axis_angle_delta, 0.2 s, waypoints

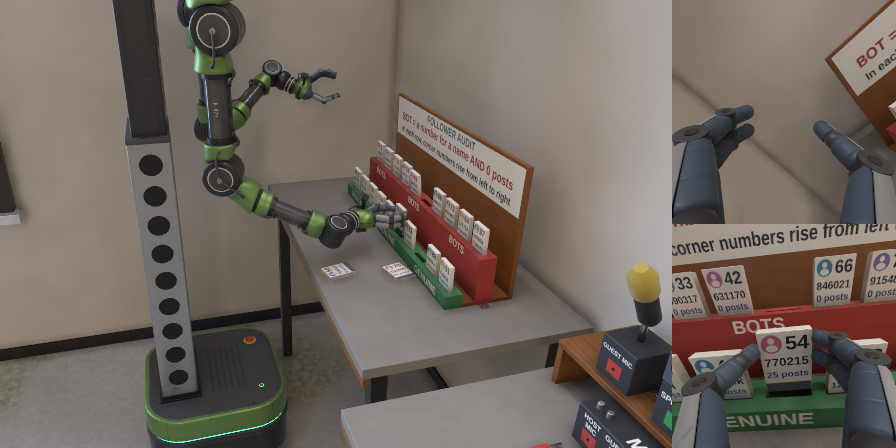R 578 -237 109, 100 1 0, 1 -100 0, 53, tips 0 -34 145, 12 36 147, -12 36 147. L 548 359 376, 99 -9 6, -2 -67 -74, 65, tips 0 42 145, 12 -41 147, -12 -41 147. Base. Camera -63 -1709 824, 26 87 -43, 96 -28 1

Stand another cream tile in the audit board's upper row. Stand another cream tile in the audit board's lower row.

right position: -0.2 0.0 -1.1; rotation: -0.04 -0.35 -0.94 0.9; gripper: 3.8; thumb: 0.0 1.4 -0.3; index: 0.0 -1.3 -0.2; middle: 0.0 -1.3 -0.2
left position: 0.0 0.0 0.0; gripper: 6.6; thumb: 0.0 -0.1 0.0; index: 0.0 -0.1 0.0; middle: 0.0 -0.1 0.0
base: 0.0 0.0 0.0
